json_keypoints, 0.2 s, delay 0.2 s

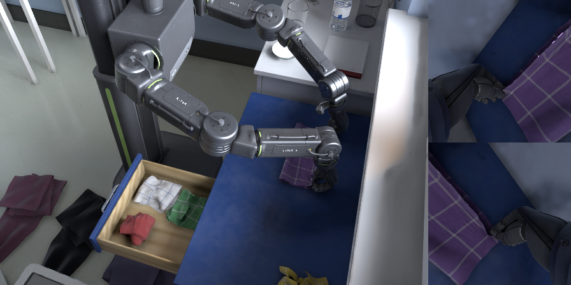R 632 -206 136, -48 -7 -87, 87 12 -49, 0, tips 12 40 103, 22 40 105, 3 43 106, -10 38 102, -23 40 92. L 637 7 134, -39 6 -92, -91 13 39, 0, tips 12 -39 105, 17 -45 106, 3 -40 106, -11 -38 103, -23 -40 91. Base. Camera 606 -992 1217, -23 60 -77, 95 32 -3
{"right": {"points": [689.9, -197.5, 240.5, 623.6, -207.2, 140.5, 640.9, -204.8, 130.8], "thumb": [11.9, 40.2, 102.9], "index": [22.4, 40.1, 104.8], "middle": [2.6, 43.2, 106.2], "ring": [-10.2, 38.5, 102.2], "little": [-23.5, 40.3, 92.1]}, "left": {"points": [683.8, -0.3, 244.2, 628.1, 8.0, 137.8, 646.3, 5.3, 129.9], "thumb": [11.8, -38.8, 104.8], "index": [17.3, -45.0, 106.3], "middle": [3.0, -40.3, 106.0], "ring": [-10.6, -38.3, 102.5], "little": [-23.5, -39.8, 91.3]}, "base": [0.0, 0.0, 0.000]}

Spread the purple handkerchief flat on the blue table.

{"right": {"points": [678.4, -199.5, 243.3, 626.6, -207.0, 134.9, 645.1, -204.5, 127.7], "thumb": [12.7, 28.3, 103.9], "index": [18.6, 50.7, 106.0], "middle": [3.4, 54.3, 105.2], "ring": [-11.2, 53.5, 103.2], "little": [-25.5, 55.3, 93.1]}, "left": {"points": [675.8, 1.2, 245.9, 632.1, 7.8, 133.9, 651.0, 5.1, 128.1], "thumb": [12.8, -30.0, 103.7], "index": [17.3, -52.1, 105.3], "middle": [3.0, -53.5, 106.0], "ring": [-11.6, -54.3, 103.5], "little": [-24.6, -55.0, 92.6]}, "base": [-0.1, -0.1, 0.000]}
